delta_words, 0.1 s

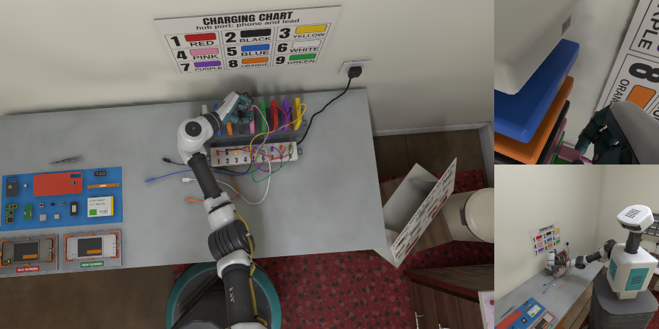R 14 1083 348, 90 43 -3, 4 -1 100, 0, tips 16 37 105, 19 58 107, 6 45 63, -10 43 56, -22 42 51. Base. Camera 2091, -1 99 17, 100 1 0

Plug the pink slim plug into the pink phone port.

R down 7 near 1 tipaway 1 ccw 2t504521486i504479486m500500500r500500500l500500500 B500500500
